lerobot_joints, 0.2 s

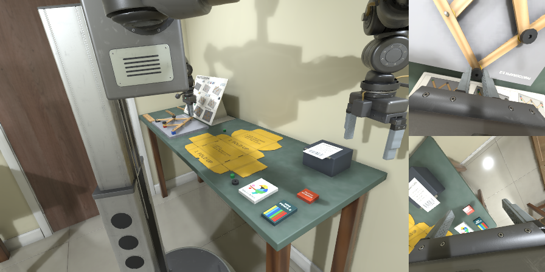R joints 91 25 -107 89 -73 1 154, 552 -212 1000, 0 0 -100, 0 -100 0, 110. L joints 43 94 -107 83 -27 10 106, 162 728 864, 0 0 -100, -37 93 0, 25. Torso joints 872. Base. Camera 112 -646 1261, 8 92 -38, 99 -13 -10
{"right_j1.pos": 90.8, "right_j2.pos": 25.5, "right_j3.pos": -107.4, "right_j4.pos": 89.3, "right_j5.pos": -73.0, "right_j6.pos": 1.0, "right_j7.pos": 153.8, "right_grip.pos": 100, "left_j1.pos": 43.2, "left_j2.pos": 93.9, "left_j3.pos": -106.8, "left_j4.pos": 82.5, "left_j5.pos": -26.9, "left_j6.pos": 9.5, "left_j7.pos": 105.7, "left_grip.pos": 22, "t1.pos": 872.1, "forward.pos": 0.0, "left.pos": 0.0, "turn_left.pos": 0.0}

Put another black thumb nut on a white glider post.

{"right_j1.pos": 90.8, "right_j2.pos": 25.5, "right_j3.pos": -107.4, "right_j4.pos": 89.2, "right_j5.pos": -73.0, "right_j6.pos": 1.0, "right_j7.pos": 153.8, "right_grip.pos": 100, "left_j1.pos": 42.8, "left_j2.pos": 93.2, "left_j3.pos": -107.3, "left_j4.pos": 81.8, "left_j5.pos": -25.9, "left_j6.pos": 9.7, "left_j7.pos": 106.0, "left_grip.pos": 0, "t1.pos": 872.1, "forward.pos": 0.0, "left.pos": 0.0, "turn_left.pos": 0.0}
